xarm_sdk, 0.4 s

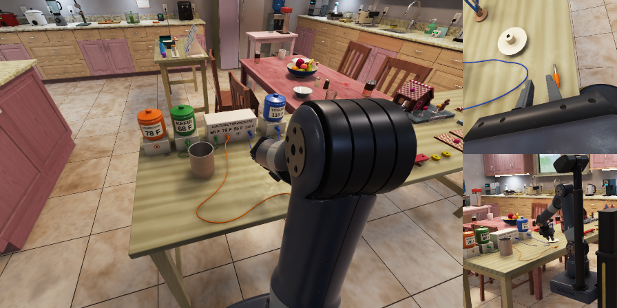R 448 -199 72, 17 -62 -77, -97 -25 -1, 27. Base. Head -14 40. Camera 23 132 588, 74 -19 -64, -24 -97 0
arm.set_servo_cartesian([447.5, -199.3, 71.7, -179.2, -39.6, -76.1])
arm.set_gripper_position(212)
base.move(0.0, 0.0, 0.0)
head.move(-14.1, 39.8)

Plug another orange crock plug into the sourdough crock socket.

arm.set_servo_cartesian([408.6, -203.9, 69.5, -179.4, -39.1, -85.1])
base.move(0.1, 0.0, 0.0)
head.move(-14.3, 39.8)
